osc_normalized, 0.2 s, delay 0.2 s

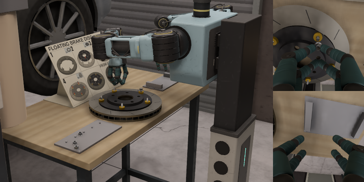R 382 -324 968, -10 -2 -99, 17 -99 0, 59, tips 19 -37 131, 19 38 131, -19 37 131, -19 -37 131. L 471 -51 943, -11 0 -99, 6 -100 -1, 6, tips 19 10 129, 19 -12 130, -19 -5 128, -19 5 128. Base. Camera -565 1375 1546, 52 -78 -35, -84 -55 0

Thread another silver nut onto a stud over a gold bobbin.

[0.000, 0.000, 0.000, 0.000, 0.000, 0.000, -0.05, 0.000, 0.000, 0.000, 0.000, 0.000, 0.000, 0.000, 0.000, 0.000, 0.000, 0.000, 0.000, 0.002, 0.000, 0.001, 0.000, 0.000, 0.000, 1.00, 0.000, 0.000, 0.000, 0.000, 0.000, -0.006, 0.000, 0.000, 0.000, 0.000, 0.000, 0.000, 0.000, 0.000, 0.000]
